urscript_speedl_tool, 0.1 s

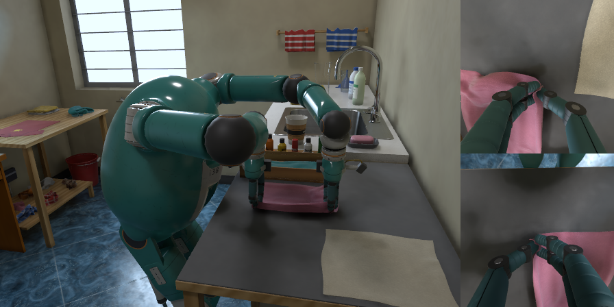R 55 491 932, 2 100 10, 25 -10 96, 0, tips 0 -6 145, 12 4 147, -12 5 147. L 259 486 885, 4 99 10, -24 10 -96, 0, tips 0 7 146, 12 -4 147, -12 -5 147. Base. Camera 524, -1 35 94, 100 4 0

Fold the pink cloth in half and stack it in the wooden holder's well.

speedl(in_tool([-0.001, -0.030, 0.006, -0.02, 0.03, 0.01]), a=5) # right
rq_move(255) # right
set_thumb([0.000, 0.000, 0.000]) # right
set_index([0.000, 0.000, 0.000]) # right
set_middle([0.000, 0.000, 0.000]) # right
speedl(in_tool([0.001, 0.032, 0.010, 0.00, 0.00, 0.00]), a=5) # left
rq_move(255) # left
set_thumb([0.000, 0.000, 0.000]) # left
set_index([0.000, 0.000, 0.000]) # left
set_middle([0.000, 0.000, 0.000]) # left
set_base([0.000, 0.000, 0.00])
